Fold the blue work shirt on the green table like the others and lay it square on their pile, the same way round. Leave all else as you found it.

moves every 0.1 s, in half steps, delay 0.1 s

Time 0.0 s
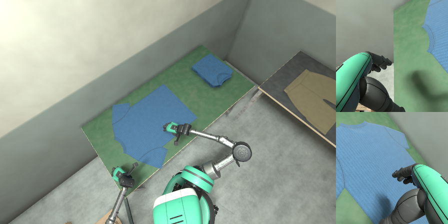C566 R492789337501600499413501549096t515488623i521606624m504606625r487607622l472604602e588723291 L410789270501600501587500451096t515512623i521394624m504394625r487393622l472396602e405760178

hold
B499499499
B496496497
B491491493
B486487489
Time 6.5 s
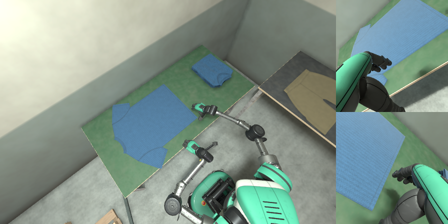C566 R547810387500600500436500577096t515488623i521606624m504606625r487607622l472604602e638775332 L531789311501600501564500423096t515512623i521394624m504394625r487393622l472396602e494760226

hold
hold
R498502502t500503501i500499500m500499500r500499500l500499501 L489502496t500497501i500501500m500501500r500502500l500501501
R498504502t500509502i500495501m500497500r500495500l500497502 L478504490t500491502i500505501m500503500r500505500l500503502
R496508501t500504501i500496501m500495500 L464506485t500496501i500504501m500505500
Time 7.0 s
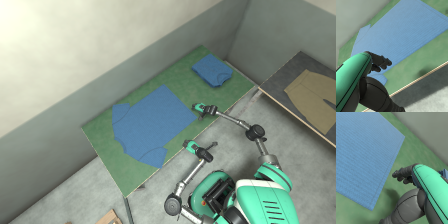C566 R547810387500600500436500577096t515492624i521603625m504605625r488605622l472603603e638775332 L529790310501600501564500423096t515508624i521397625m504395625r488396622l472397603e493761224

R495512503t500510502i500491501r500493500l500495503 L454510483t500490502i500509501r500507500l500505503
R493516503t500501500i500497500r500499500l500499500 L443516479t500499500i500503500r500502500l500501500
R493518505t500503500i500496500m500495500r500495500l500497502 L433522477t500497499i500504500m500505500r500505500l500503502
R493518505i500497500m500495500r500495500l500499500 L431524476500500502500i500503500m500505500r500505500l500501501
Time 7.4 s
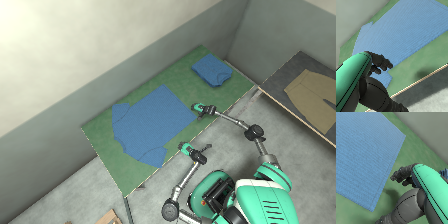C566 R546813388500600500436500577087t515497625i521597625m504601625r488600622l472599605e637776331 L519792306501600501564500423086t515503625i521403625m504399625r488401622l472401605e489764214

R493518505t500504499i500495500m500493500l501496502 L433528477t500498499i500505500m500507500r500505500l500504502e485508450
R493520505t500502499i500496500m500495500r500495500l501494503 L437530480t500495500i500504500m500505500r500505500l501507503e487506451
R493520505t500504500i500496500m500495500r500495500l500492503 L438532482t500494500i500504500m500505500r500505500
R493520505t500505500i500496500m500495500r500495500l500493502 L438534484t500494500i500504500m500505500r500505500l500505502
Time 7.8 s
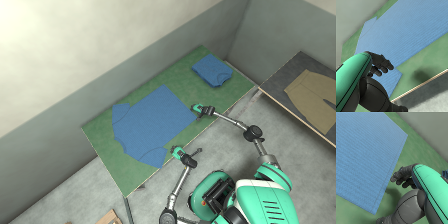C566 R544817389500600500436500577077t515501624i521592626m504593625r488593622l473594607e634778331 L504799302500600500564500423076t515499624i521408626m504407625r488408622l473407608e486766204

R493520505t500505500i500496500m500495500r500495500 L440534486t500494500i500504500m500505500r500505500l500505501
R493520503t500504500i500496500m500495500r500495500l500497500 L441536489t500494500i500504500m500505500r500505500l500505501
R493520503t500504500i500496500m500495500r500495500l500495500 L445538491t500495500i500504500m500505500r500505500l500504500
R493520505t500504500i500496500m500495500r500495500 L447540492t500496500i500505500m500505500r500505500l500503500
